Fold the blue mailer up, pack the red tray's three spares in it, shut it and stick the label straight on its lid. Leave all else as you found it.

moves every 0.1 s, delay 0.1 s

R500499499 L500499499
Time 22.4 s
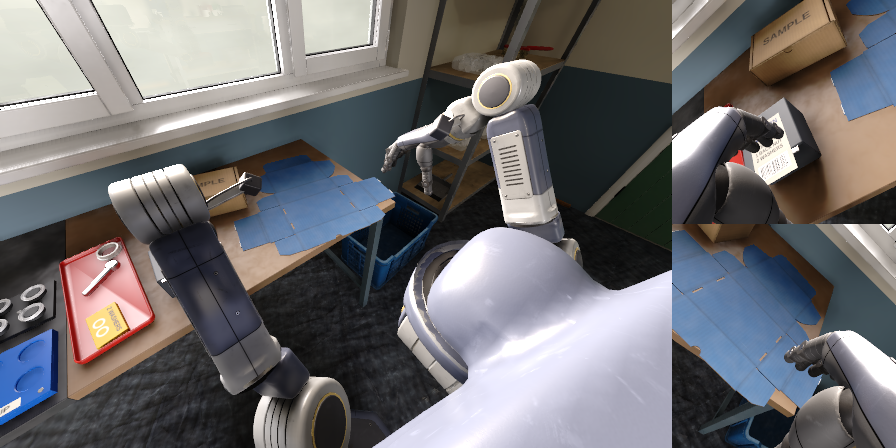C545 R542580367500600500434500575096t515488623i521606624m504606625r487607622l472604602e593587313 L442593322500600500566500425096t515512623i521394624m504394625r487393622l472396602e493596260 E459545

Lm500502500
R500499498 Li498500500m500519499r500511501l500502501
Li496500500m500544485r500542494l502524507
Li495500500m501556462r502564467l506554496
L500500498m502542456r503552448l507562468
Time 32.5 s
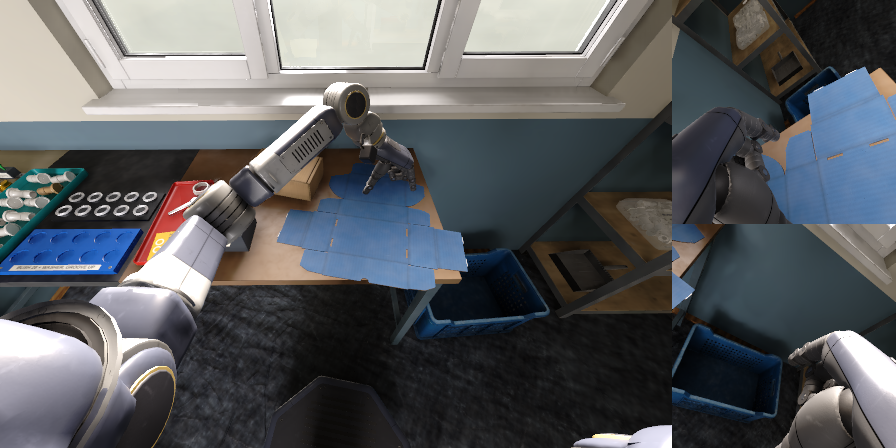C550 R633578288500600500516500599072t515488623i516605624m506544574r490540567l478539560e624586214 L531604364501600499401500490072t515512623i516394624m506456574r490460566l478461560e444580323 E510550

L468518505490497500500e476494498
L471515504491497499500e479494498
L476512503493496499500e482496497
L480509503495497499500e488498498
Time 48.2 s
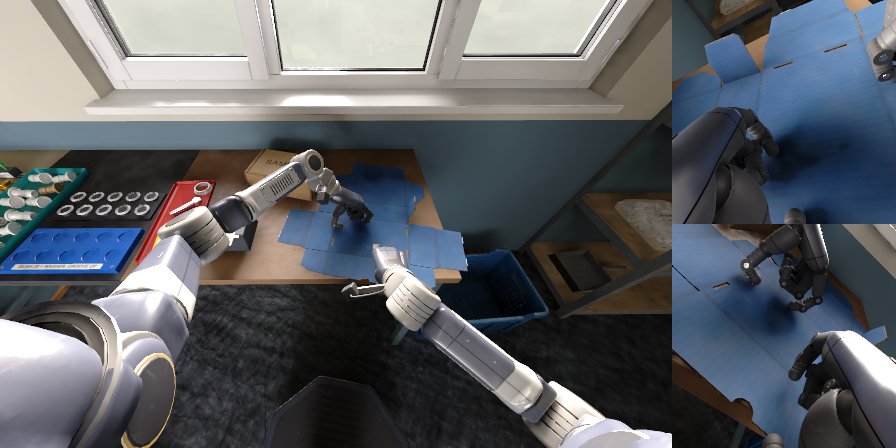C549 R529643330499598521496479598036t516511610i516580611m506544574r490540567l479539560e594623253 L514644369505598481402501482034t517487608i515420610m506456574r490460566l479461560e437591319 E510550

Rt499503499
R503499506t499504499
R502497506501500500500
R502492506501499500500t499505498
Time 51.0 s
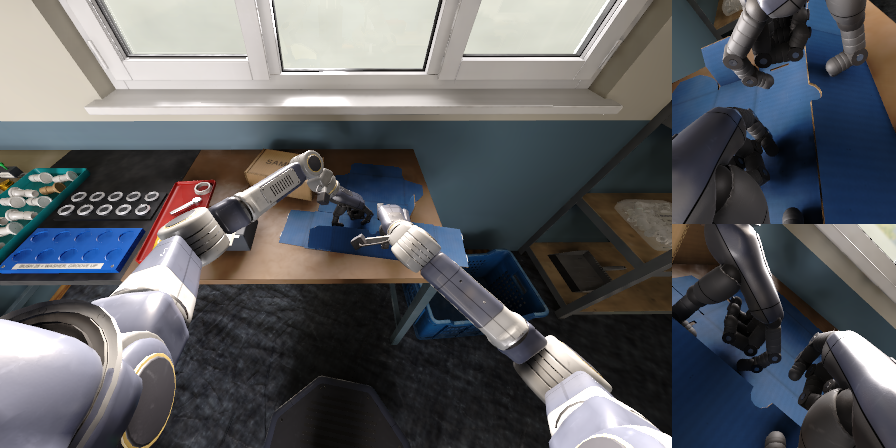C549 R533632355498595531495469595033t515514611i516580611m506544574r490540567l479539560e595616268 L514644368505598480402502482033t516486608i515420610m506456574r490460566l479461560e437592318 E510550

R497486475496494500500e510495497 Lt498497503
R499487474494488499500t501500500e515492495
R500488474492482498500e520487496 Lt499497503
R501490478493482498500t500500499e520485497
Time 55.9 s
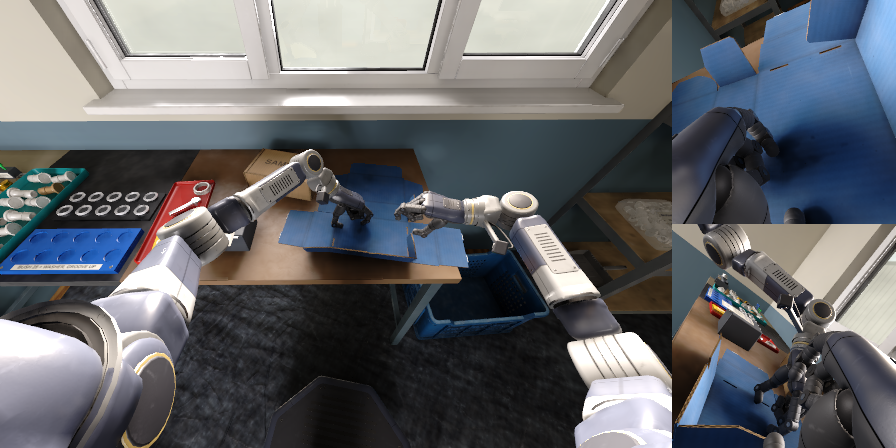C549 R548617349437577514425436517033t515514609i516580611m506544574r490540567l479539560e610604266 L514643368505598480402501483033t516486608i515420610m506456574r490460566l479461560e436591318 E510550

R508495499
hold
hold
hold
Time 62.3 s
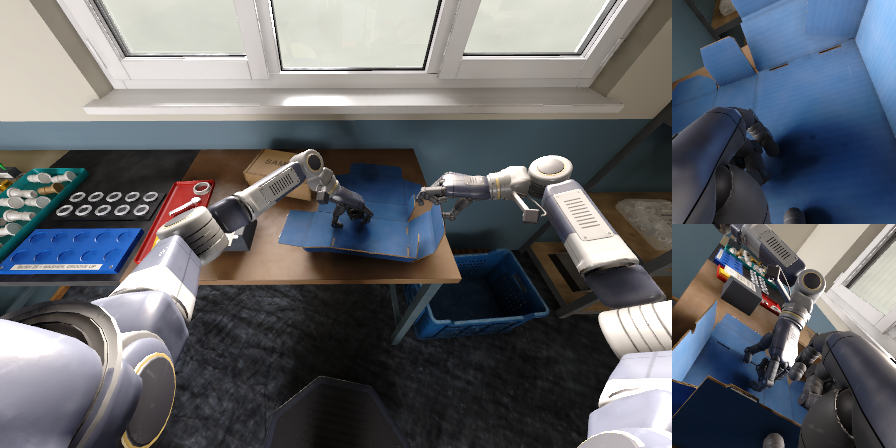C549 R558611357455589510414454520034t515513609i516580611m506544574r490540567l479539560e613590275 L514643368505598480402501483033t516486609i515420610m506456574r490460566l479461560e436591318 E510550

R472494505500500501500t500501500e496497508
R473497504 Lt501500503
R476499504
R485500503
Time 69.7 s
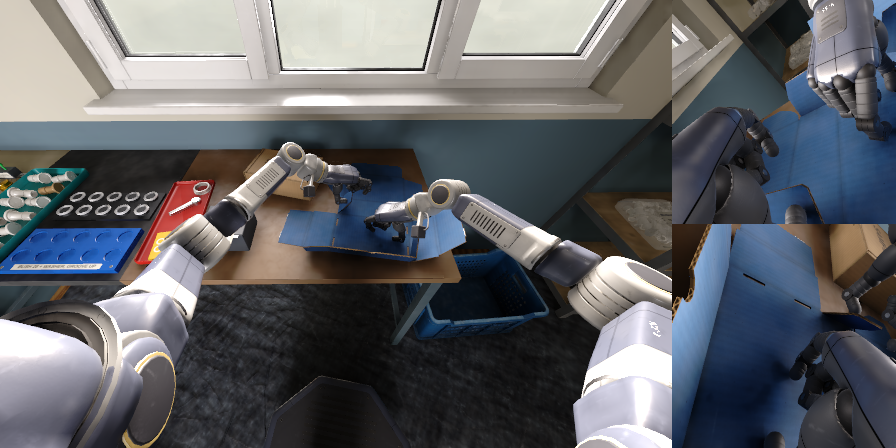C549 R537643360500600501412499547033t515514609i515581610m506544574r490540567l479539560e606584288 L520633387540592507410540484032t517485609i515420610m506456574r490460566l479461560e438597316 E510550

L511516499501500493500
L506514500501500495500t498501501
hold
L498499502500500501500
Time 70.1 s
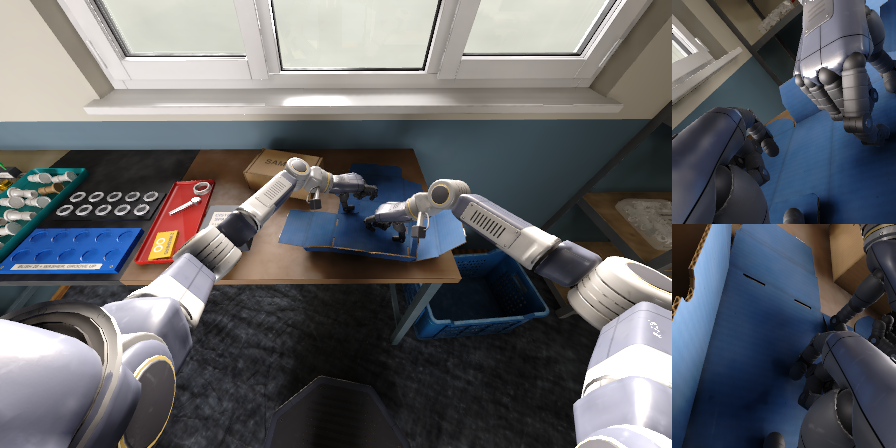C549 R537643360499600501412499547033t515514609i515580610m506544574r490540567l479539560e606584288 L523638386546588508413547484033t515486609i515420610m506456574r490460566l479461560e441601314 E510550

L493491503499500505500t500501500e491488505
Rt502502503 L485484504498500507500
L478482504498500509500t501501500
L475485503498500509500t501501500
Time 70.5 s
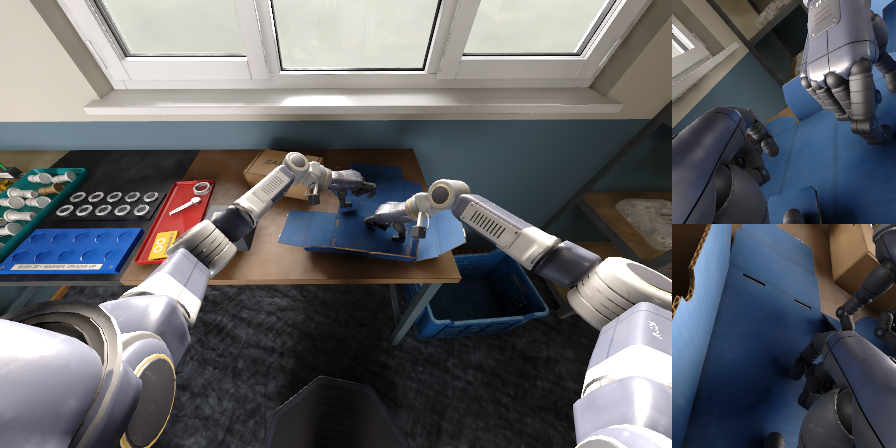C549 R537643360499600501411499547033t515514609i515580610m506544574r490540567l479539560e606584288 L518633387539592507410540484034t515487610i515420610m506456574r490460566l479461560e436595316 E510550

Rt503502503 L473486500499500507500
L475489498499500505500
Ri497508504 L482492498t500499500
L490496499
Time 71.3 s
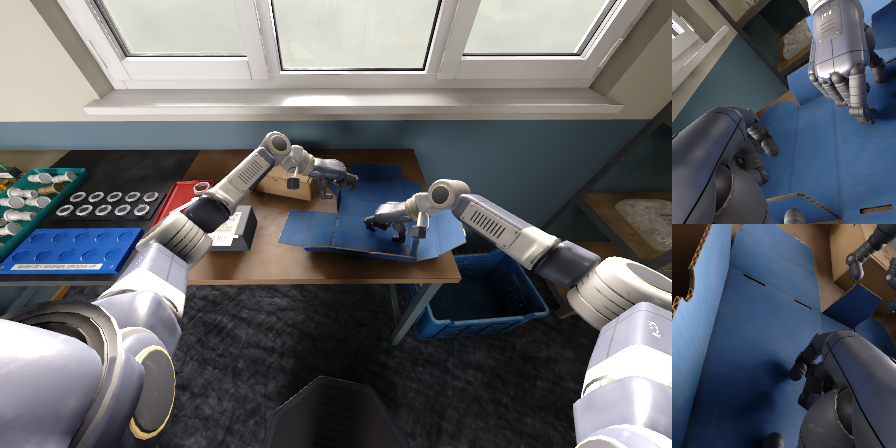C549 R537643360499600501411499546034t516513609i515580610m506544574r490540567l479539560e606584288 L506626386530595506406530483033t516486610i515420610m506456574r490460566l479461560e429592315 E510550

hold
L497500497500500500500
L492499490500500499500
L484498479500499498500e474510482
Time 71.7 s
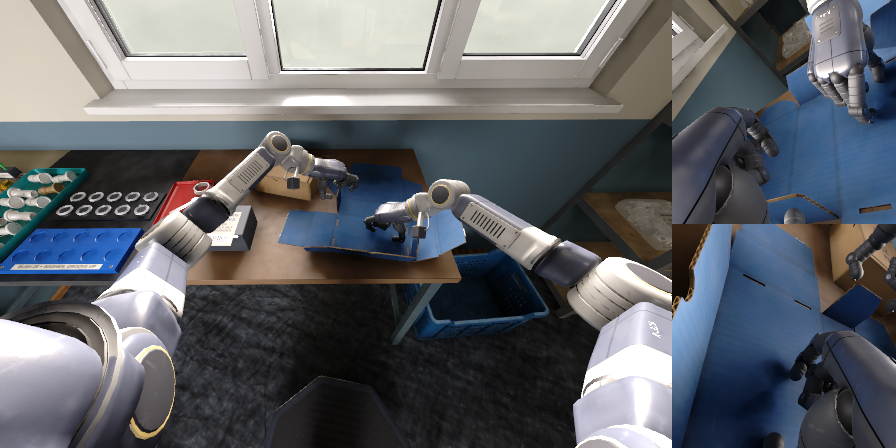C549 R537643360499600501411499546034t516513609i515580610m506544574r490540567l479539560e606584288 L505626384529595506406530483033t516486610i515420610m506456574r490460566l479461560e426593314 E510550

R501517499i497509504 L476496466500499496500e463516470
Rt504503502 L470494457500499495500e461521460
L468493453500499495500e465523454
L469495453500498495500e472525449
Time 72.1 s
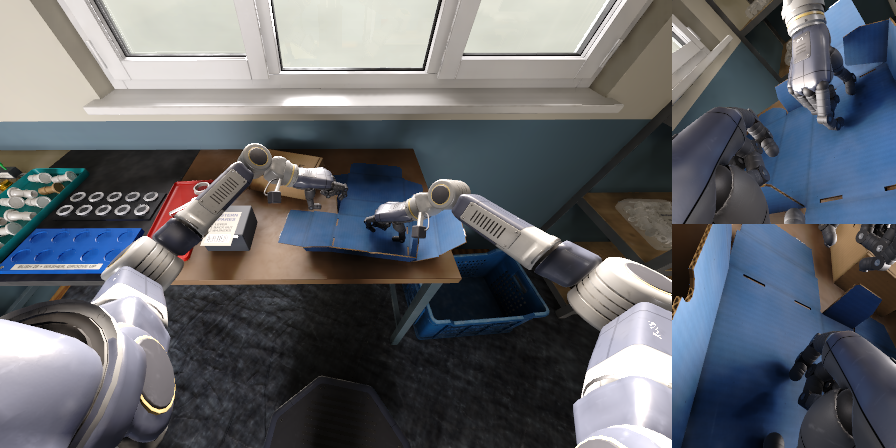C549 R537643360499600501411499546034t516513609i515580610m506544574r490540567l479539560e606584288 L495623368535594508408535482033t516486610i515420610m506456574r490460566l479461560e411602297 E510550

L472500454501498493500e481528444
L479507457502497489500e494534438
L487516461503496485500
L497520469503495484500
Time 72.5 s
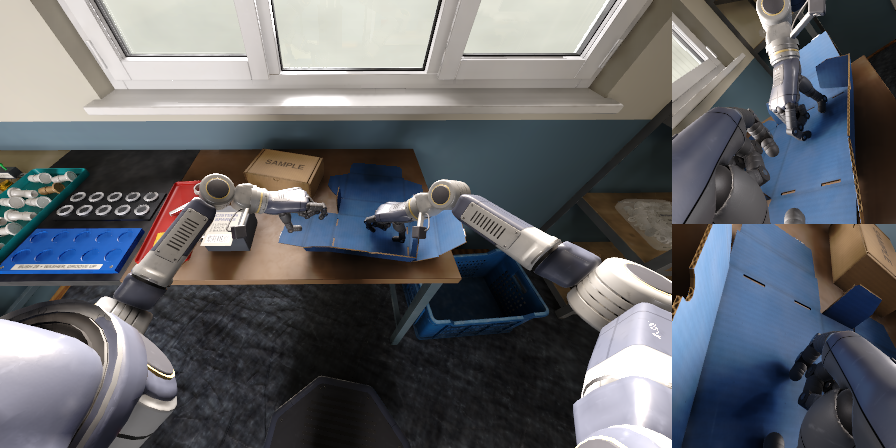C549 R537643360499600501411498546034t516513609i515580610m506544574r490540567l479539560e606584288 L485624349546588513415548479033t516486610i515420610m506456574r490460566l479461560e409617270 E510550

Ri497510503 L508517480502496487500
L516513491501498492500
L520510500501500496500
L518506508500503498500
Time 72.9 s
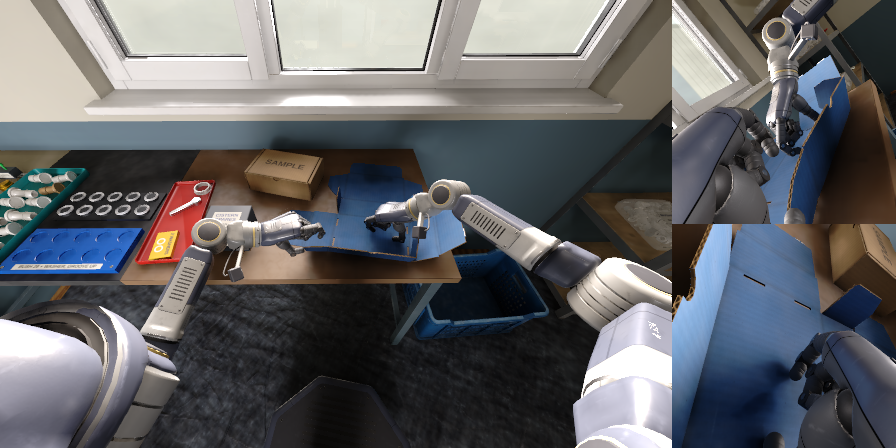C549 R537643360499600501411498546033t516514609i515581610m506544574r490540567l479539560e606584288 L489630341560578519426563477033t516486610i515420610m506456574r490460566l479461560e420626258 E510550

L511500517500506499500
L508494521500509500500
L509492522499511500500t499500500
L514492520500512500500
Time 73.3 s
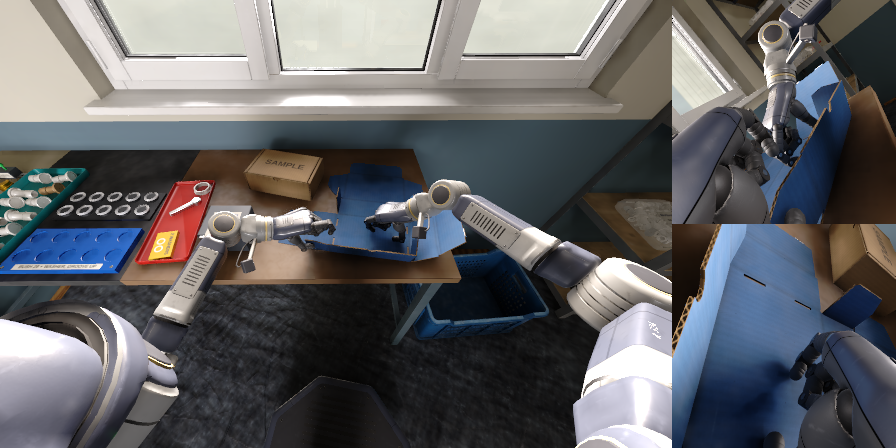C549 R537643360499600501411498546033t516514609i515581610m506544574r490540567l479539560e606584288 L495629347562577512424563485034t516487610i515420610m506456574r490460566l479461560e416621274 E510550

Rt504502503 L518494517500512499500t499500499e500481542
Ri497509504 L521497514500511499500
L522501510500511500500
L523504506500511500500
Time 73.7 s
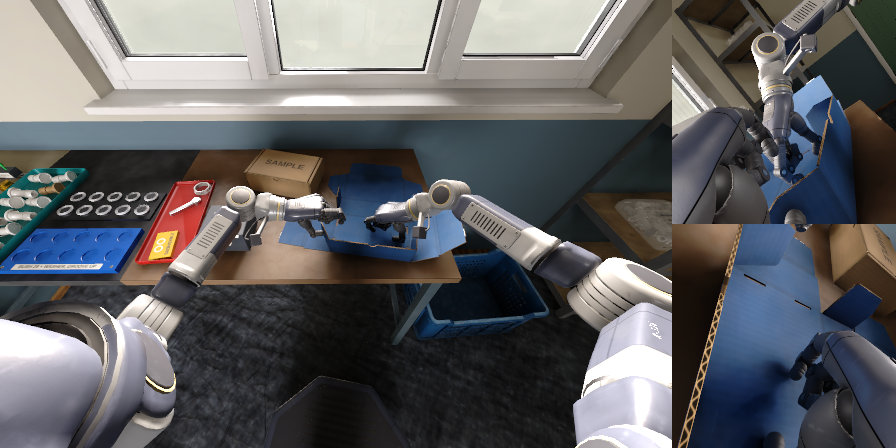C549 R537643360499600501411499546033t516514609i515581610m506544574r490540567l479539560e606584288 L503626353564577501423564499034t516487609i515420610m506456574r490460566l479461560e418614290 E510550

Rt504502502 L523507501500510500500t499499500
L522508497500509500500t499499500
Rt504502502 L521509492500507500500
L518509488500505500500e507501503
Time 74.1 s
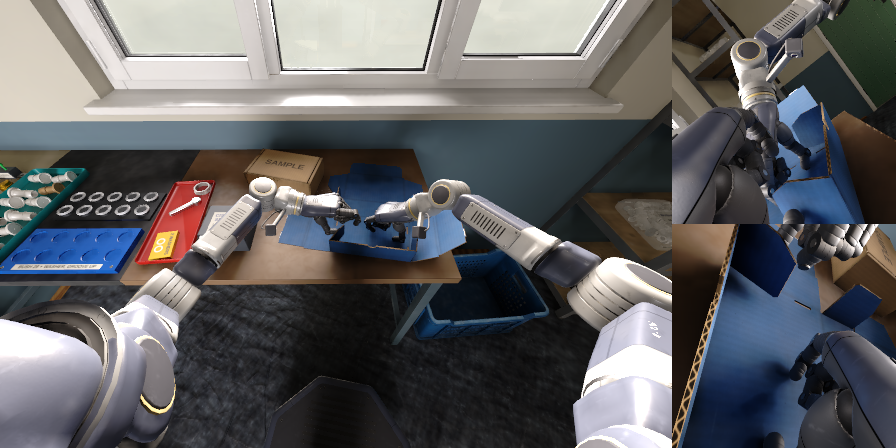C549 R537643360499600501411499546033t516514609i515580610m506544574r490540567l479539560e606584288 L512629352563577491424564510034t515487609i515420610m506456574r490460566l479461560e424612298 E510550

L515510485e503505496
L512509484500501500500e501508491
L508508485e500509489
L504505489e499506491
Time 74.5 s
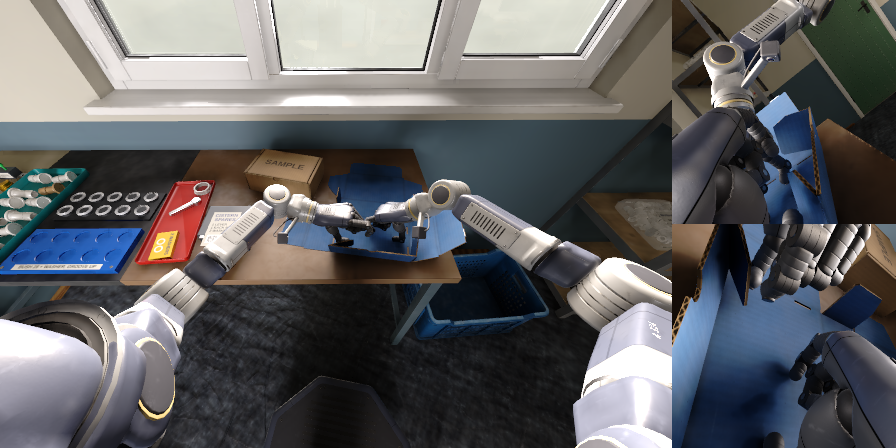C549 R537643360499600501411498546033t516514609i515580610m506544574r490540567l479539560e606584288 L518632346563577489424563513033t514486609i515420610m506456574r490460566l479461560e425614295 E510550

Lt501500501e499503496
L498498504
Ri497510503 L495492511
L492486516
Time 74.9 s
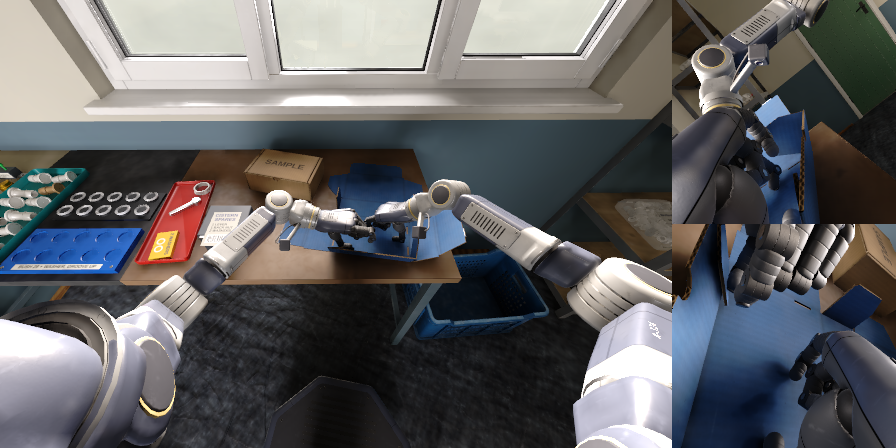C549 R537643360499600501411498546033t516514609i515580610m506544574r490540567l479539560e606584288 L518631345563577489424564513033t515486610i515420610m506456574r490460566l479461560e424614295 E510550

L490482517499498500500t501500500
L487479516500497500500
L484478514500496500500
L481478511500495500500e486492499
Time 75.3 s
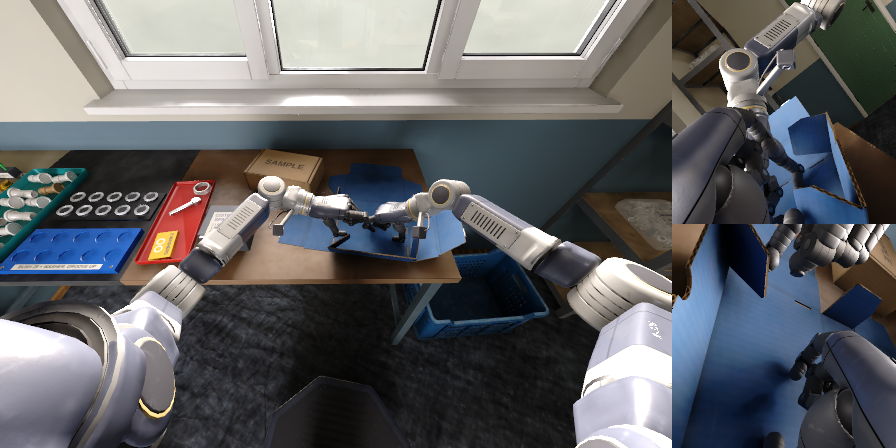C549 R537643360499600501411498546033t516514609i515581610m506544574r490540567l479539560e606584288 L514623351563577491423563511033t515486610i515420610m506456574r490460566l479461560e422610298 E510550

L477480509500493499500e483495493
Rt504501502 L477484506500493499500
L482489504500495500500
L489494503499497500500
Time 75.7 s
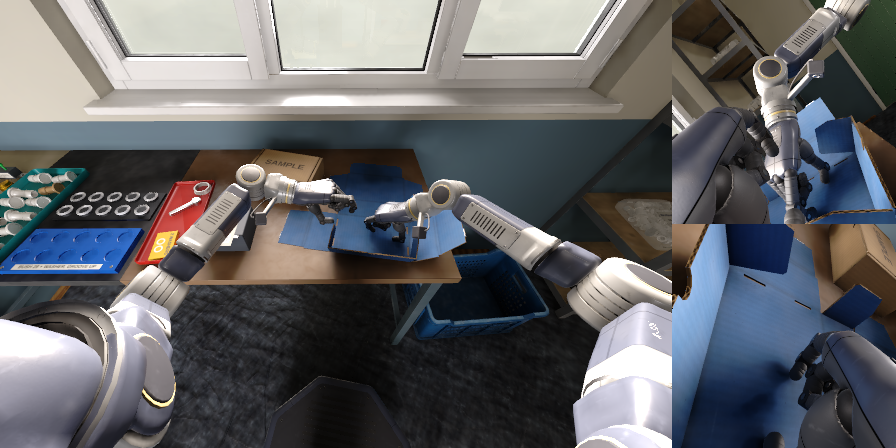C549 R537643360499600501411498546033t516514609i515581610m506544574r490540567l479539560e606584288 L504615354564577497423564504033t516486610i515420610m506456574r490460566l479461560e416609295 E510550

Rt504501503 L495498502499498500500
hold
hold
hold
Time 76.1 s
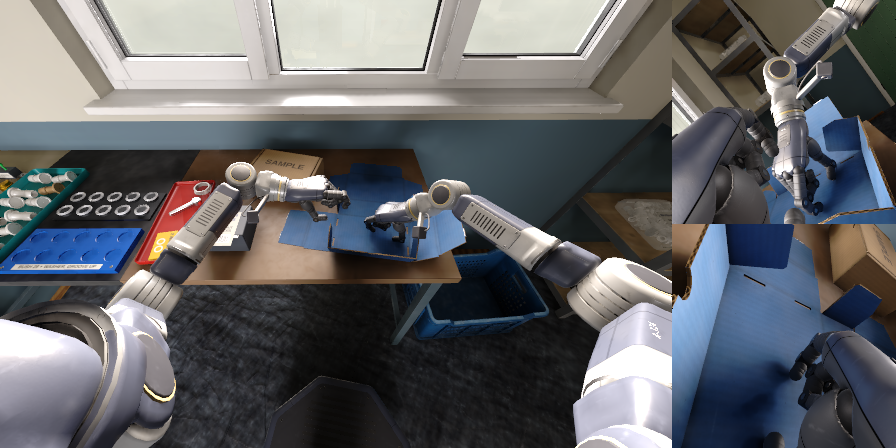C549 R537643360499600501411499546033t516514609i515580610m506544574r490540567l479539560e606584288 L502614354564577499423564502033t516486610i515420610m506456574r490460566l479461560e415609294 E510550

hold
hold
L500502502
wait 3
L492504506500500503500
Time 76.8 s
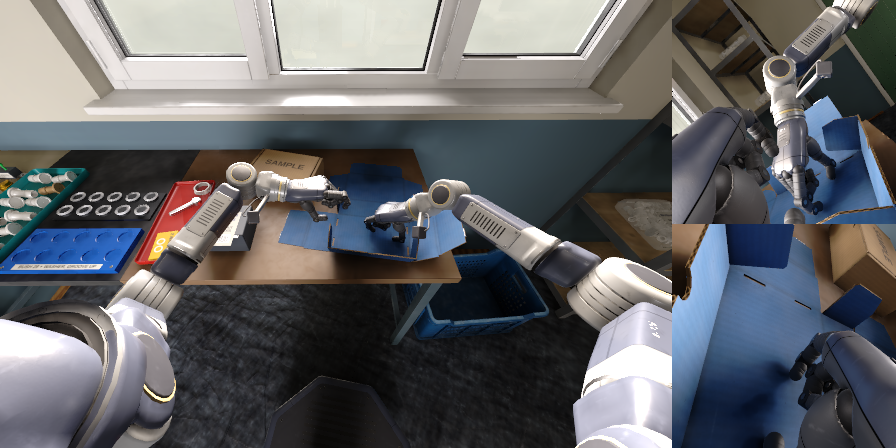C549 R537643360499600501411499546033t516514609i515580610m506544574r490540567l479539560e606584288 L502614355564577498423564502033t516486610i515420610m506456574r490460566l479461560e415609294 E510550

L483508511500501508500
L471514518501501513500e490480512
L462519523501501517500e489475515
L457521526501501518500e491473516
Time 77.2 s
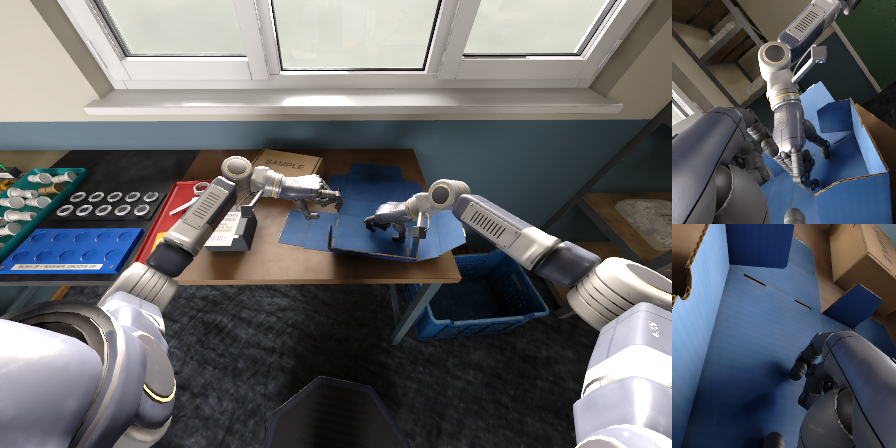C549 R537643360499600501411499546033t516514609i515580610m506544574r490540567l479539560e606584288 L490620361549587499413549503033t516486610i515420610m506456574r490460566l479461560e412602298 E510550

L458522526501501519500e495474517
L462523524501501517500e499478515
Ri497510504 L467526520501501515500e502485512
L477531513500501510500e504494507
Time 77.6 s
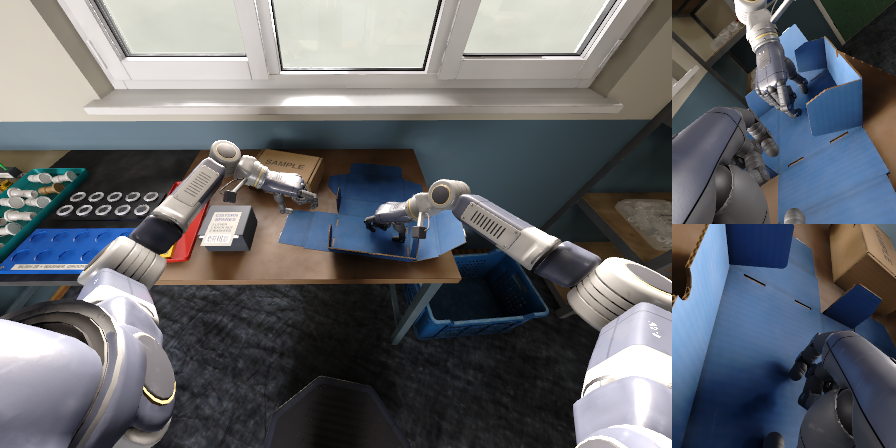C549 R537643360499600501411499546033t516514609i515580610m506544574r490540567l479539560e606584288 L474629370529596499404529505033t516486610i515420610m506456574r490460566l479461560e411593305 E510550

L488534507500500504500
L495529503
Rt504501502 L500520501
L504511500
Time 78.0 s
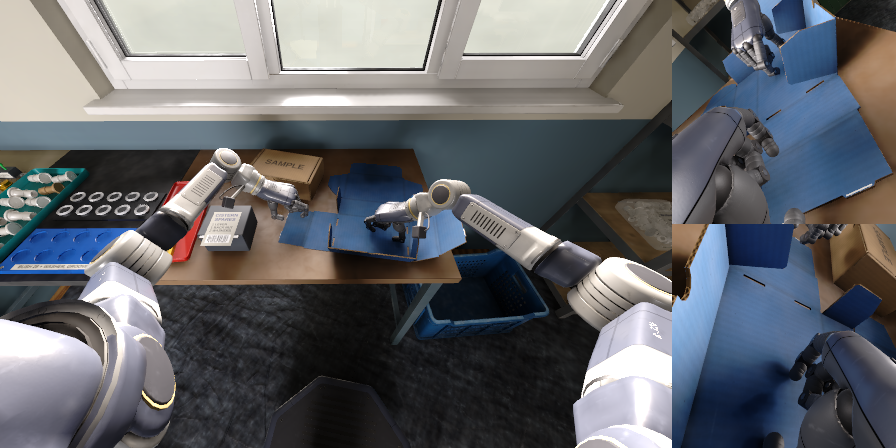C549 R537643360499600501411499546034t516513609i515580610m506544574r490540567l479539560e606584288 L469641372523597499403523505033t516486610i515420610m506456574r490460566l479461560e413595305 E510550

L507505500
L509503499
L509503499t500501500
L508502499
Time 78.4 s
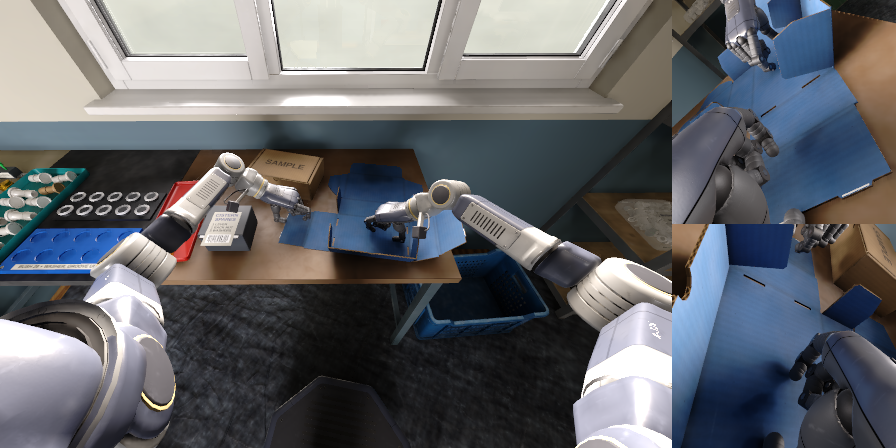C549 R537643360499600501411499546034t516513609i515580610m506544574r490540567l479539560e606584288 L471642372522598500403522505035t515488609i515420610m506456574r490460566l479461560e414595305 E510550

L507501499t500499500
L506499500t500497500
L506496500
L506490499499500497500t500496499
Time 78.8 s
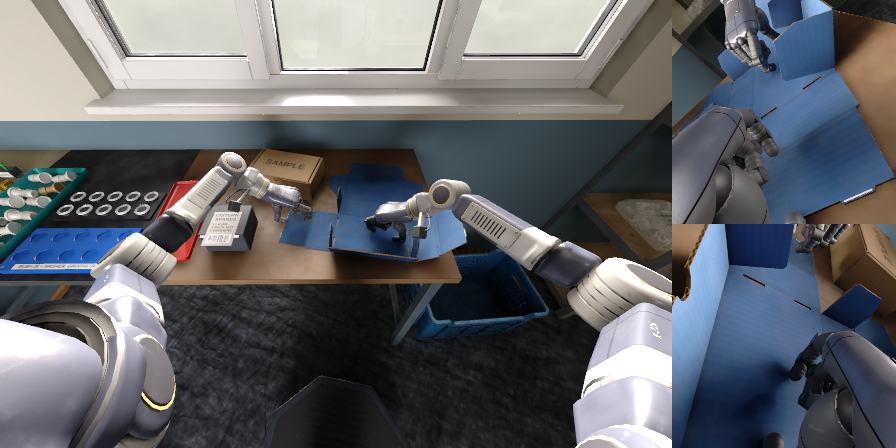C549 R537643360499600501411499546034t516513609i515580610m506544574r490540567l479539560e606584288 L472642372522598499403522505037t515490610i515420610m506456574r490460566l479461560e414595305 E510550

Ri497511503 L507485499499500496500t500495498
L510483499500501495500t500494498
L512483498500501495500t500493497e498497501
L515484498499501495500t500493497
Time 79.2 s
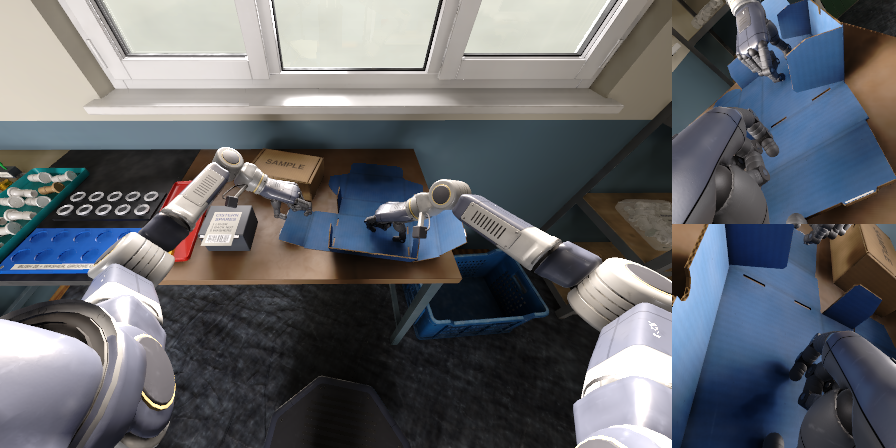C549 R537643360499600501411499546034t516513609i515580610m506544574r490540567l479539560e607584288 L473635372526596499404526505037t516490611i515420610m506456574r490460566l479461560e413594305 E510550

Ri497512503 L518486498499501495500t501492497
L521488497499501495500
L522492496499501495500t500493498
L522497496
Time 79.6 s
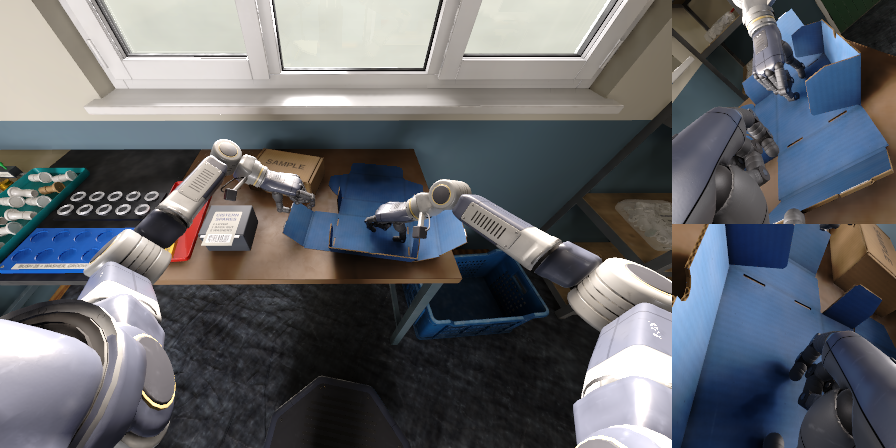C549 R537643360499600501411499546034t516513609i515580610m506544574r490540567l479539560e607584288 L477628372532595499405532505032t516485607i515420610m506456574r490460566l479461560e413593306 E510550

L518501497t501498501
L509504499t501500502
L499507502499500500500t501502503
L487509504499500502500t500503503
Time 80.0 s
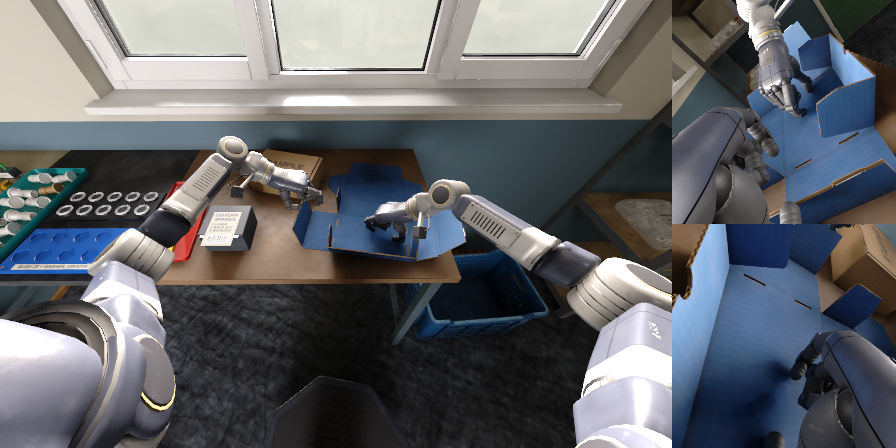C549 R537643360499600501411498546033t516514609i515581610m506544574r490540567l479539560e606584288 L481626371533595499406533505028t516481606i515420610m506456574r490460566l479461560e413593306 E510550

L479510505499500503500t500504503e494495498
L478511504500500503500t499504503
L481510504500500503500
L487513503500500503500
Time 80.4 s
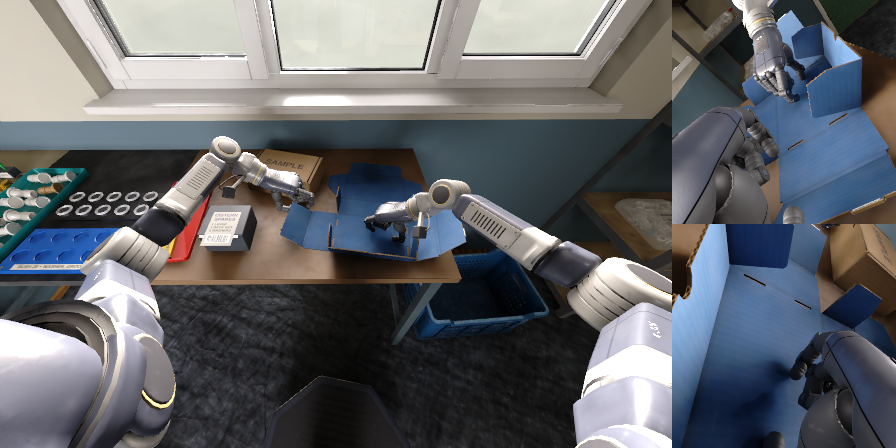C549 R537643360499600501411498546033t516514609i515581610m506544574r490540567l479539560e606584288 L472630372528596499404528505033t515486610i515420610m506456574r490460566l479461560e411592305 E510550

Rt504500503i497510504 L492516502500500503500t500501499
L496517501
L498517501500500501500
L501515501
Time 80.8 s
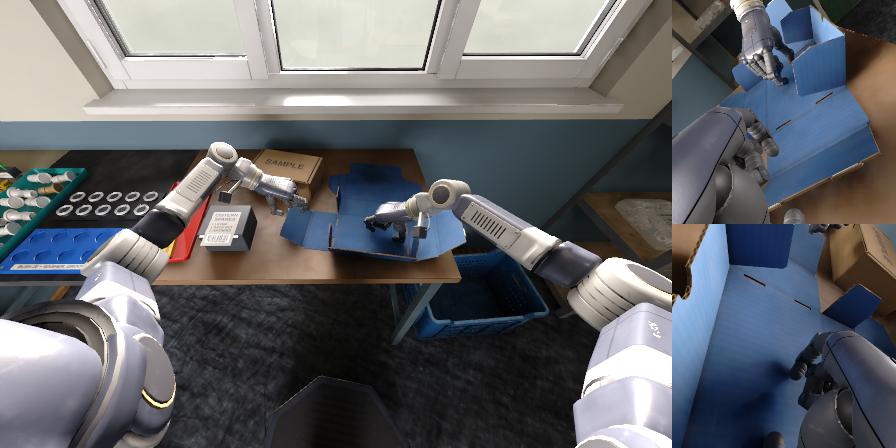C549 R537643360499600501411498546034t516514609i515580610m506544574r490540567l479539560e606584288 L469637372525597499403525505034t516487609i515420610m506456574r490460566l479461560e412594305 E510550

L504513501500500499500
L508509500500500497500
Ri496511504 L511505499499500496500
L514500499499500495500
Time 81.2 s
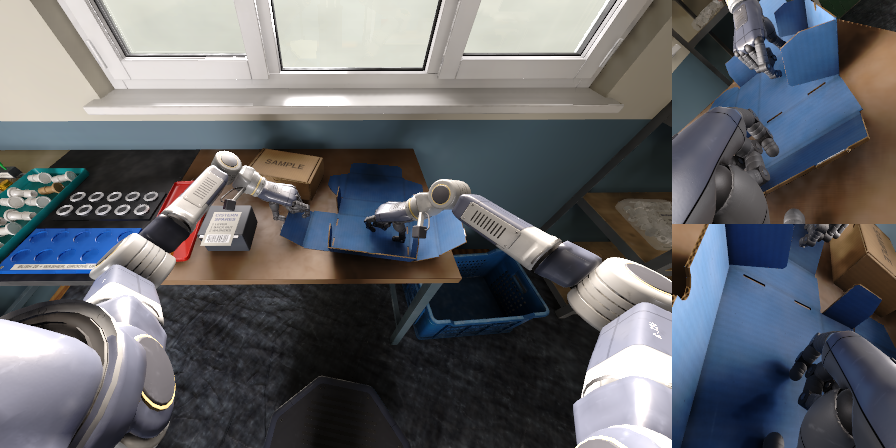C549 R537643360499600501411499546034t516513609i515580610m506544574r490540567l479539560e606584288 L472640372528596499404528505034t516487609i515420610m506456574r490460566l479461560e414596305 E510550

L514495499500500495500e502502500
L512486499500500495500e498498500
L510478499500500495500
L509474499499500496500
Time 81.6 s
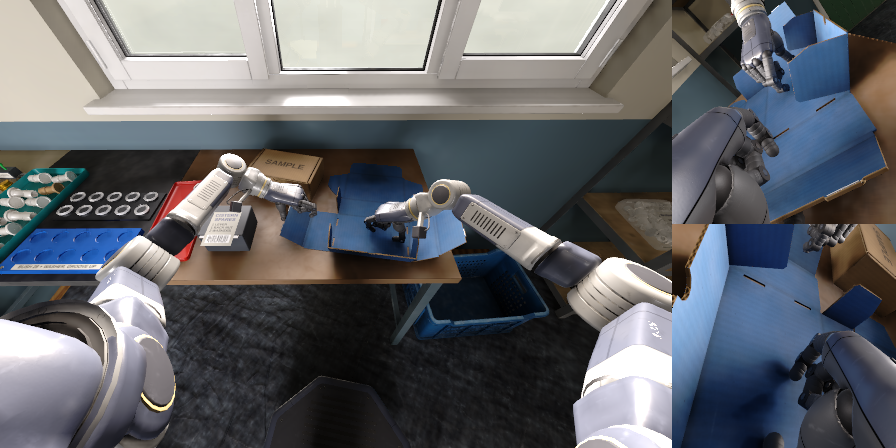C549 R537643360499600501411498546034t516513609i515580610m506544574r490540567l479539560e606584288 L477636371534594499406535505034t516487609i515420610m506456574r490460566l479461560e414597305 E510550

L510474499499500496500
L512475499500500497500
L514476499500500497500
L517477498499500496500t500499500e500494504
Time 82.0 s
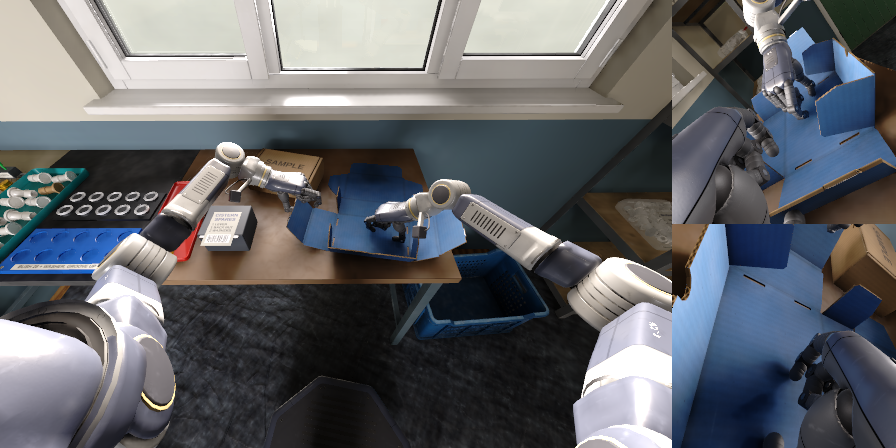C549 R537643360499600501411498546034t516513609i515580610m506544574r490540567l479539560e606584288 L483623370540592498408540505034t515487609i515420610m506456574r490460566l479461560e414595305 E510550

L519479498499500496500
L521481498500500497500
L523483497500500497500t499499500
Ri496512503 L525486497500500497500
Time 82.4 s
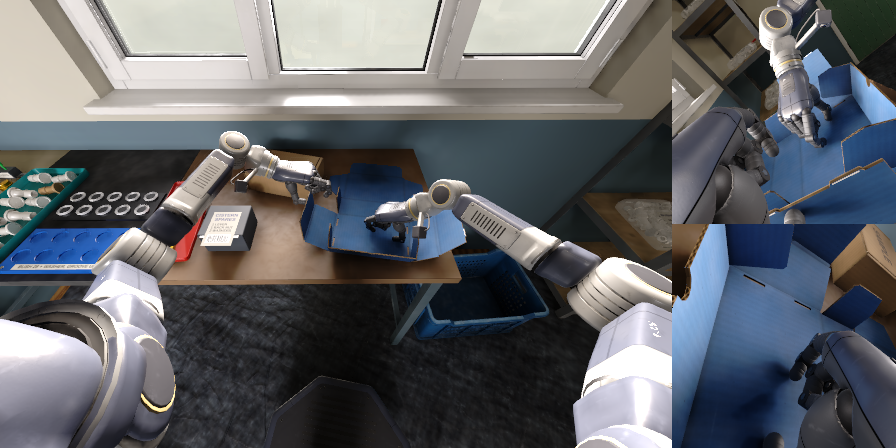C549 R537643360499600501411498546034t516513609i515580610m506544574r490540567l479539560e606584288 L491615369544590498410544505034t516487609i515420610m506456574r490460566l479461560e415594307 E510550

L526489497
L528492497499500498500
L528494497e509498506
L527498497e508497506
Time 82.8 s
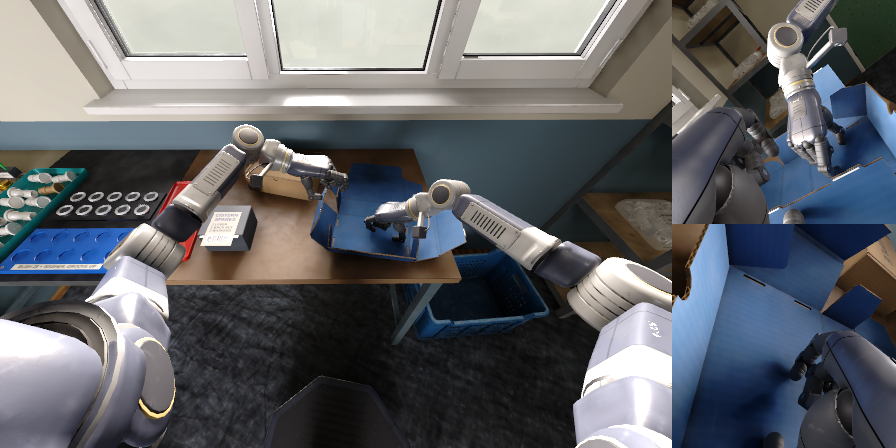C549 R537643360499600501411498546034t516514609i515580610m506544574r490540567l479539560e606584288 L503610367547588497412547505034t515487610i515420610m506456574r490460566l479461560e419593310 E510550

L524500497
L515500499
L504499501
L489497503t501500499
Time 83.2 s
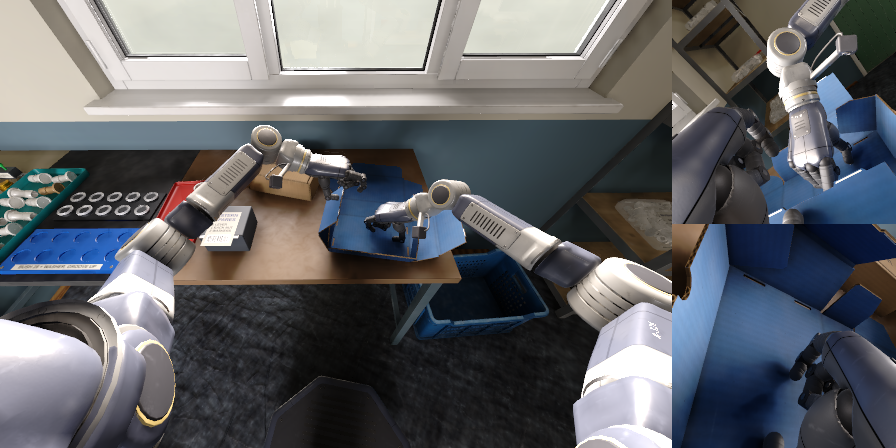C549 R537643360499600501411498546033t516514609i515581610m506544574r490540567l479539560e606584288 L511609366547588497412547505033t514486609i515420610m506456574r490460566l479461560e421593312 E510550

L478495504
Rt503500502 L473491505500500502500
L474488505500500504500t501500500
L481489504500500504500e490487501
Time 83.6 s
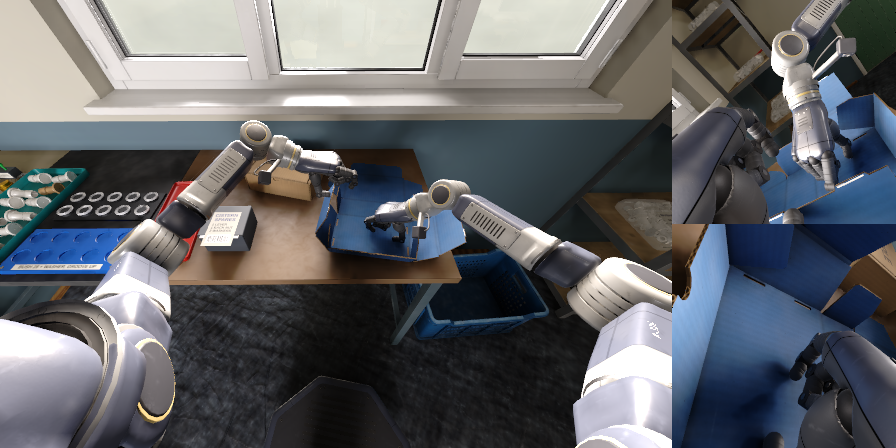C549 R537643360499600501411499546034t516514609i515581610m506544574r490540567l479539560e606584288 L502606368545589498411545505033t515486609i515420610m506456574r490460566l479461560e417590311 E510550

Ri497511503 L488493503t500500501e493489502
L494496502500500501500e497494501
hold
hold
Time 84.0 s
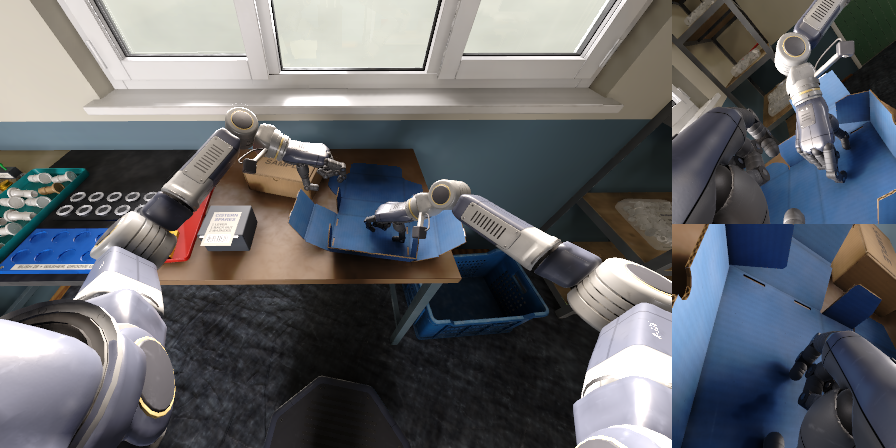C549 R537644360499600501411498546034t516514609i515581610m506544574r490540567l479539560e606584287 L497603368542591498410542505033t515487609i515420610m506456574r490460566l479461560e415588311 E510550

hold
L502504509500499504500t501492497i501505497
L506508517500499508500t502490497
L512513528500498514500t501494497
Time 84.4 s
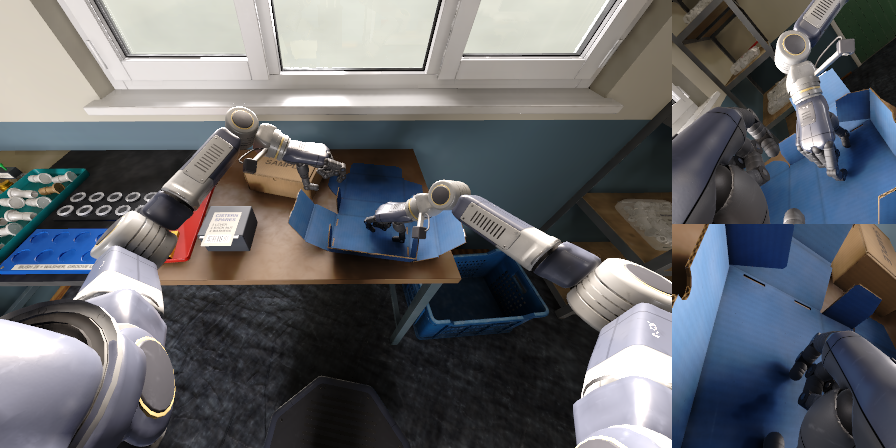C549 R537644360499600501411498546034t516514609i515581610m506544574r490540567l479539560e606584288 L498604371539592498408539504029t516483608i516423609m506456574r490460566l479461560e418585314 E510550

L515518538500496519500t500498499i500505500
L515520540501496520500t500499500
Rt504499502 L513522536501496518500i500504500
Rt503499503 L510524528501497515500t500501500i500501500
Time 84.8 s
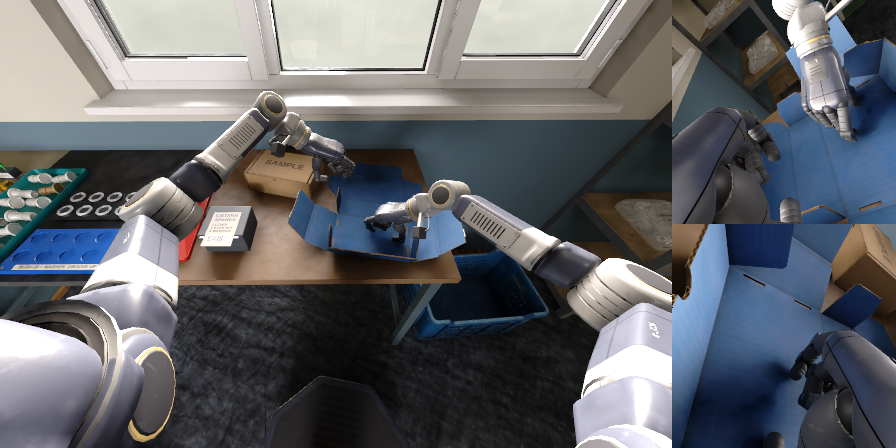C549 R537644360499600501411498546034t516514609i515581610m506544574r490540567l479539560e606584287 L502611385514599499401514499021t517478607i517428608m506456574r490460566l479461560e436573324 E510550

L507526520501498511500t500499499i501504499m500500499r500500499l500500499
L503528512501498506500t500499500i500501500m500500501r501500500l501500500
L500529506t500497499i500503499m500500499r500500499l500500499
L499530502t500499500i499499500m500500501r500500501l501500500e505509500
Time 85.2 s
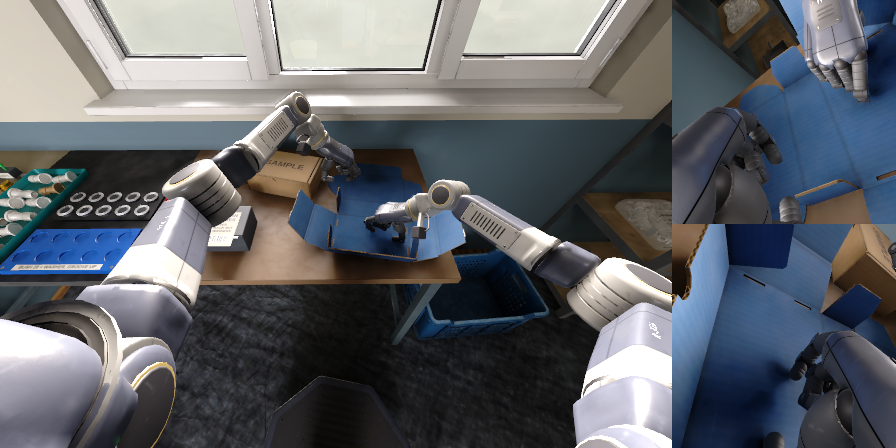C549 R537644360499600501411498546034t516514609i515581610m506544574r490540567l479539560e606584287 L504623393500600500400500496019t517477606i517431607m506456574r490460566l479461559e447573326 E510550

L499528501500500500500i500499500e504508499
L499521501l500500501
L500515501
L500508501
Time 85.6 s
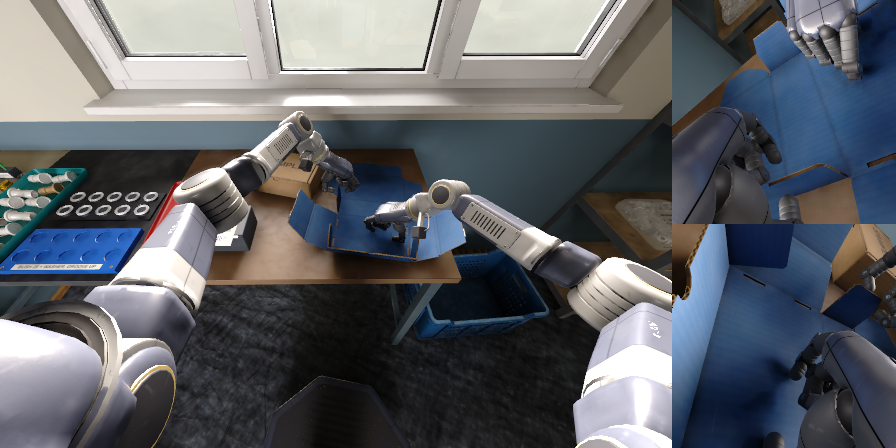C549 R537643360499600501411498546034t516514609i515581610m506544574r490540567l479539560e606584287 L504633393500600500400500496018t517476606i517430607m506456575r490460567l479461560e449576326 E510550

Lr500500499
hold
hold
hold
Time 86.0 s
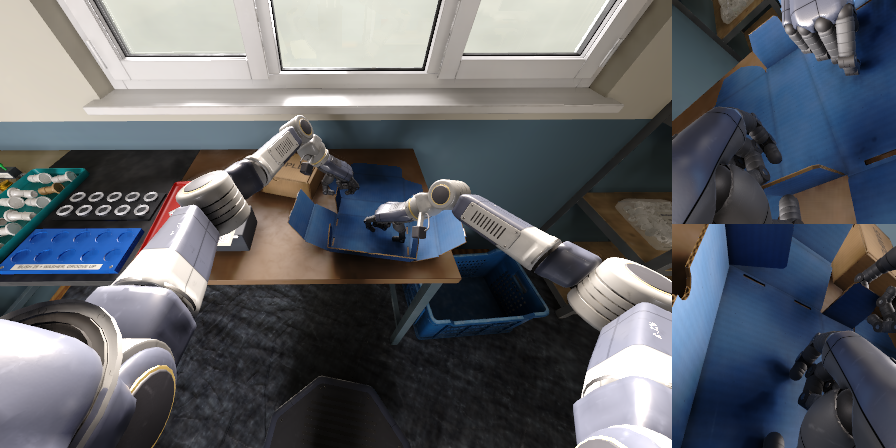C549 R537643360499600501411498546034t516514609i515581610m506544574r490540567l479539560e606584288 L504634393500600500400500496018t517476606i517430607m506456575r490460566l478461560e449576325 E510550

Lt501496500i501504500
Lt501495500
Li501505500
Li500505500
Li500505500
